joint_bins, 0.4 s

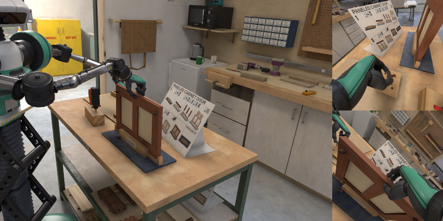R joints 81 4 -74 68 70 -55 5, 548 173 280, 8 11 -99, 54 83 14, 12, tips 21 44 119, 23 73 125, 3 69 124, -10 40 66, -21 39 60. L joints -25 79 8 74 136 -56 -40, 386 508 117, -9 -51 -86, -99 14 2, 3, tips 16 -33 124, 16 -59 126, 7 -44 66, -10 -42 59, -22 -40 54. Torso joints 378. Base. Camera 830 -1025 700, -10 93 -37, 99 13 6

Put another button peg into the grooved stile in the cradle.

128 128 128 128 128 128 128 0 128 128 128 128 128 128 128 128 128 128 128 128 128 128 128 248 108 62 105 66 74 116 0 128 128 128 128 128 128 128 128 128 128 128 128 128 128 128 128 128 128 128
